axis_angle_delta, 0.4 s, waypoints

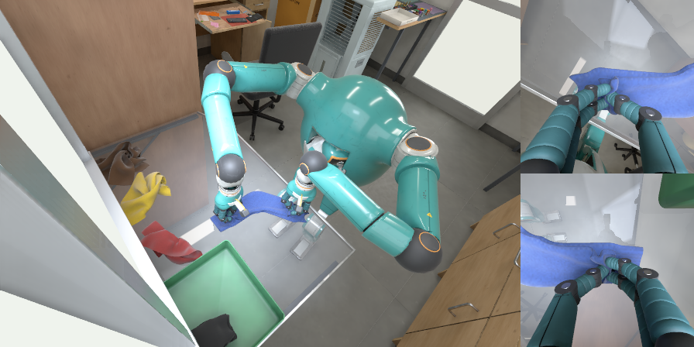R 553 -62 862, 0 -1 -100, 100 -4 0, 0, tips 0 -6 146, 12 5 147, -12 5 147. L 374 62 861, 0 0 -100, 48 -87 0, 0, tips 0 7 145, 12 -3 146, -12 -4 147. Base. Camera 814 228 1574, -50 -38 -78, -71 69 12

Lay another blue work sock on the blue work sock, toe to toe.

right position: 0.0 0.0 -0.4; rotation: 0.09 0.50 -0.86 1.0; thumb: 0.0 2.5 -1.5; index: 0.0 -1.9 -1.0; middle: 0.0 -1.9 -1.0
left position: 0.1 0.1 -0.4; thumb: 0.0 -2.3 -1.3; index: 0.0 1.8 -1.0; middle: 0.0 1.9 -1.0
base: 0.0 0.0 0.0
